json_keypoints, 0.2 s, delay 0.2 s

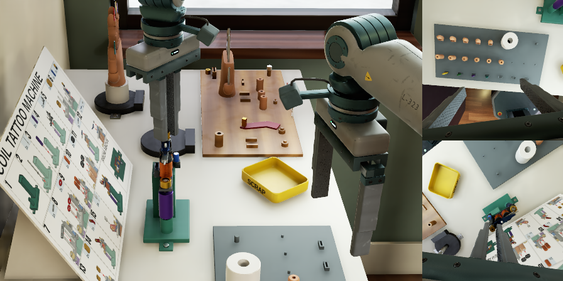R 713 -113 173, -1 0 -100, 81 58 -1, 16. L 527 196 178, 0 0 -100, 0 -100 0, 128. Base. Camera 914 925 767, -23 -83 -50, -97 25 1
{"right": {"points": [713.3, -112.3, 292.5, 697.8, -123.1, 172.6, 727.3, -102.0, 172.4]}, "left": {"points": [527.8, 195.8, 297.5, 527.6, 121.9, 177.5, 527.4, 269.9, 177.6]}, "base": [0.0, 0.0, 0.000]}

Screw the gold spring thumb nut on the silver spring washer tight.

{"right": {"points": [712.4, -112.8, 292.2, 700.5, -121.9, 172.2, 724.8, -103.9, 172.3]}, "left": {"points": [527.9, 195.8, 297.6, 527.8, 121.9, 177.5, 527.6, 269.9, 177.6]}}
